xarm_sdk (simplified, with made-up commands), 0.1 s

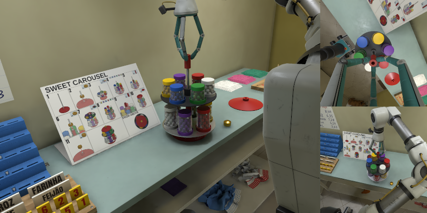R 543 -225 322, -1 -1 -100, 46 -89 0, 18, tips 0 -17 199, 13 7 199, -13 7 199. Base. Camera -68 427 527, 70 -58 -41, -66 -75 -6
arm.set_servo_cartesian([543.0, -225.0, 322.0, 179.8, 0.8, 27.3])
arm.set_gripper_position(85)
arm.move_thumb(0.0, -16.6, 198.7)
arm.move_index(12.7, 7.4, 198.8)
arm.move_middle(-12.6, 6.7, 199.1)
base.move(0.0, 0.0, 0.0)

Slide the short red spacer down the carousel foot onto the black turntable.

arm.set_servo_cartesian([542.6, -225.1, 312.1, 179.8, 0.8, 27.3])
arm.set_gripper_position(12)
arm.move_thumb(0.0, -5.3, 195.3)
arm.move_index(-0.7, -0.9, 193.4)
arm.move_middle(0.7, -2.9, 193.9)
base.move(0.1, 0.2, 0.0)
